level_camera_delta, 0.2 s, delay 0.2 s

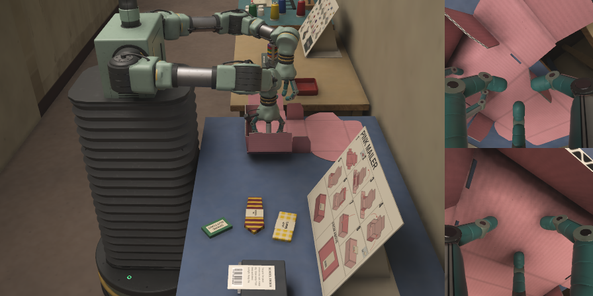R 140 964 1563, 0 100 1, 4 -1 100, 68, tips 0 -42 144, 36 21 144, -36 21 144. L 208 878 1718, -7 99 -9, 31 10 95, 37, tips 0 26 132, 22 -13 132, -23 -13 132. Base. Camera 980, -2 54 84, 100 4 0

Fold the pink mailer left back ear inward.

R499513499500500501504t500503500i503507502m495498501 L562512503497469507501t500500500i500500500m500500500 B500500500
